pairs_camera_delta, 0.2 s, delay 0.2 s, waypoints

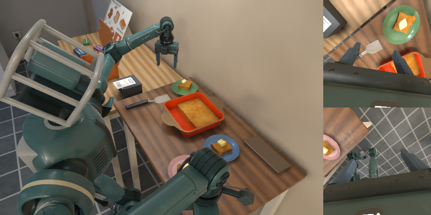R 92 272 588, 1 76 65, 3 65 -76, 110. L 27 -224 1255, 2 77 64, 95 20 -26, 80. Base. Camera 815, -2 -76 -65

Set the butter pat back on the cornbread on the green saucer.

done
